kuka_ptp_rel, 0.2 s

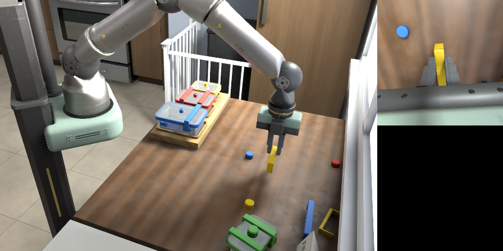R joints 39 48 -9 77 8 56 -97, 490 -436 84, 0 0 -100, 74 -67 1, 15. Torso joints 496. Base. Camera -36 -1087 686, 31 78 -55, 93 -37 1

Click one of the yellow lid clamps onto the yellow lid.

PTP_REL {A1 -3.78, A2 -6.42, A3 -0.08, A4 6.65, A5 -0.78, A6 -0.26, A7 3.43}
GRIP(0.0)
